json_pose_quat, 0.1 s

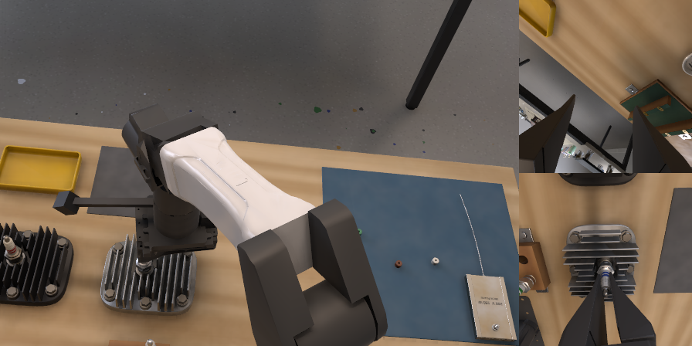R 249 -110 70, 0 1 -100, 97 24 0, 11. L 328 316 120, 49 -17 -85, -36 85 -38, 75. Camera -124 -212 832, 57 -5 -82, 9 -99 12
{"right": {"position": [0.249, -0.110, 0.070], "rotation": [0.004, -0.618, -0.786, -0.006], "gripper": 0.011}, "left": {"position": [0.328, 0.316, 0.120], "rotation": [0.228, -0.230, 0.935, -0.148], "gripper": 0.075}}

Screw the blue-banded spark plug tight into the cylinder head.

{"right": {"position": [0.248, -0.111, 0.070], "rotation": [0.004, -0.619, -0.785, -0.006], "gripper": 0.008}}
